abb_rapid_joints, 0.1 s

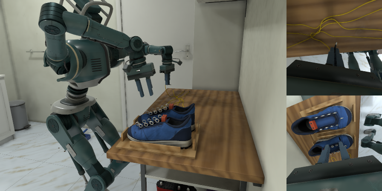R joints -44 140 46 113 -68 58 141, 455 -175 195, 21 10 -97, -97 -9 -21, 30. L joints 93 77 -92 118 -89 91 26, 381 350 125, 1 0 -100, -25 -97 -1, 4. Torso joints 309. Base. Camera 809 -1004 435, -39 88 -27, 92 40 -3
T_ROB_R: MoveAbsJ [-43.8,140.1,46.4,112.8,-68.3,58.3,141.5], vmax, fine, tool0;
T_ROB_R: g_MoveTo 30.5;
T_ROB_L: MoveAbsJ [93.3,77.4,-91.8,117.6,-89.4,90.5,25.7], vmax, fine, tool0;
T_ROB_L: g_MoveTo 3.7;
Set_torso [308.7];
Set_base [0.0,0.0,0.0];

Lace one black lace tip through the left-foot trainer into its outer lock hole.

T_ROB_L: MoveAbsJ [93.1,71.9,-90.3,119.8,-88.2,91.1,16.0], vmax, fine, tool0;
T_ROB_L: g_MoveTo 0.0;
Set_base [-0.1,0.2,0.0];
